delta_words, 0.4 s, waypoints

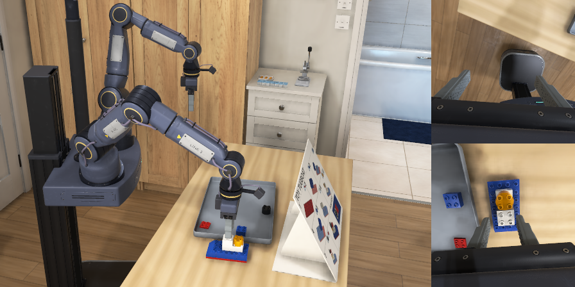R 64 887 1294, 0 100 0, -15 0 -99, 43. L -84 729 1984, 0 100 0, 2 0 -100, 110. Camera 1798, 1 42 91, 100 -2 0

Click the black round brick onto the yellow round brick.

R right 76 up 14 away 129 cw 3 L away 1
